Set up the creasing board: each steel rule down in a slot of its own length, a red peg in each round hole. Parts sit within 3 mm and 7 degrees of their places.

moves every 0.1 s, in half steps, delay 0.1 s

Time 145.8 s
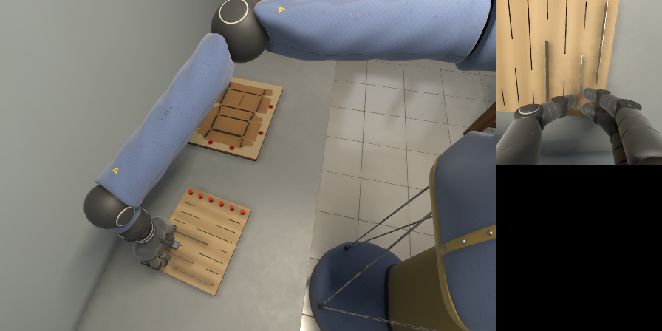C559 R428712307500600500461500408010t500483676i515516678m485515677e493584382

hold
hold
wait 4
R502514499
R502526499500502500500
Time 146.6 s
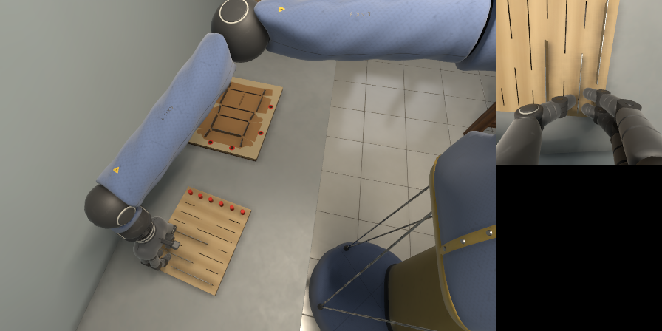C559 R427712307500600500461500408010t500483676i515516678m485515677e494585381

R503524497
R502514496
R500508497
R502504499
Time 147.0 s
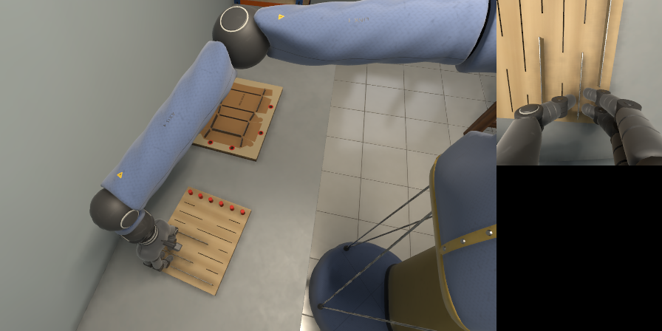C559 R428717307500600500460500408010t500483676i515516678m485515677e494588380

hold
R503500497m500501501
Rt500499501
hold
Rt500503500i500497500m500496500
Rt500504500i500496500m500495500
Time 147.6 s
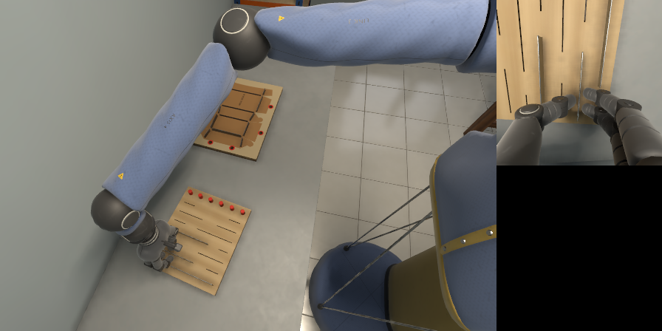C559 R428718307500600500460500408010t500483676i515515678m485516678e494589380

Rt500505500i500496500m500495500
Rt500505500i500496500m500495500
Rt500505500i500496500m500495500
Rt500506500i500495501m500499500
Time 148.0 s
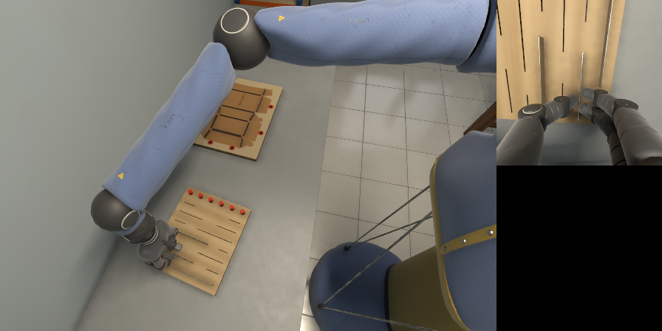C559 R428718307500600500460501408001t500487677i515511678m485510679e494589380

Rt500502499i500499500m500498499
Rt500505497i500497498m500495498
Rt500508495i500495496m500492496
Rt500509496i500494497
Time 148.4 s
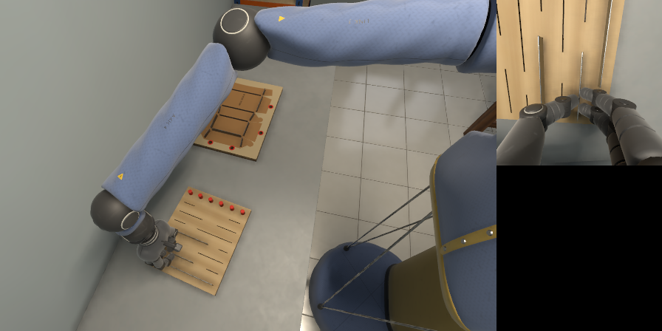C559 R428718307500600500460500408000t500488676i515509678m485509678e494589380

Rm500493497
R503492497
R503484497i500494498
R502476499
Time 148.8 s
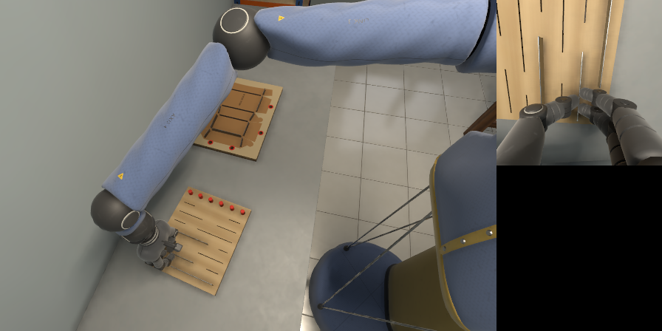C559 R428717307500600500460500408000t500489676i515509677m485509678e494588381

R501470502
R505466509e501478510
R510466521
R515470542
